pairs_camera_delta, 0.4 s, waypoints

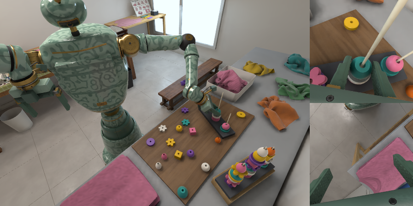R -393 27 555, 9 72 68, 97 -21 10, 110. L 355 46 835, 80 49 36, -10 68 -72, 36. Base. Camera 733, -9 -73 -68

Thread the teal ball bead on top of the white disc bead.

R: position x=+0 y=+0 z=+0 | L: position x=+0 y=+3 z=+2 rotation rx=+0.0 ry=+0.3 rz=-0.3 grip=-11 | base forward=+0 left=+0 turn_left=+0.0
